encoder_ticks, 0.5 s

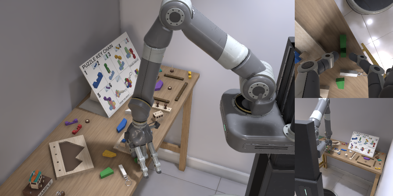R joints 7 45 3 124 14 9 -146, 496 -4 29, 7 7 -99, -55 83 2, 25, tips 0 -25 176, 30 124 157, 0 23 178, -30 123 158. Torso joints 870. Base. Camera 408 1078 1164, 3 -80 -60, -100 -4 0
2122,2560,2087,3457,2208,2149,388,25,0,-25,176,30,124,157,0,23,178,-30,123,158,870,0,0,2048

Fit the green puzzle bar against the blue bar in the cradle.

1871,2627,1898,3300,2009,2469,509,24,0,-25,176,30,125,157,0,23,178,-30,125,157,870,0,0,2048
